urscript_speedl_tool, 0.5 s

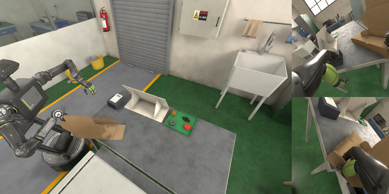R -615 985 699, -3 100 1, 98 3 18, 3, tips 15 38 124, 16 57 125, 4 55 125, -13 51 121, -28 54 110. L -572 864 975, 14 96 -24, -92 22 32, 68, tips 15 -6 124, 21 -88 125, 4 -89 125, -13 -89 121, -27 -88 109. Base. Camera 1825, -2 69 73, 100 3 0

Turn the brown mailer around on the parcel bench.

speedl(in_tool([-0.005, -0.014, -0.001, 0.00, 0.00, 0.11]), a=5) # right
rq_move(255) # right
set_thumb([0.000, 0.000, 0.000]) # right
set_index([0.000, 0.000, 0.000]) # right
set_middle([0.000, 0.000, 0.000]) # right
set_ring([0.000, 0.000, 0.000]) # right
set_little([0.000, 0.000, 0.000]) # right
speedl(in_tool([0.001, 0.000, 0.000, 0.00, 0.00, 0.00]), a=5) # left
rq_move(76) # left
set_thumb([0.000, 0.000, 0.000]) # left
set_index([0.000, 0.000, 0.000]) # left
set_middle([0.000, 0.000, 0.000]) # left
set_ring([0.000, 0.000, 0.000]) # left
set_little([0.000, 0.000, 0.000]) # left
set_base([0.002, -0.044, 0.106])
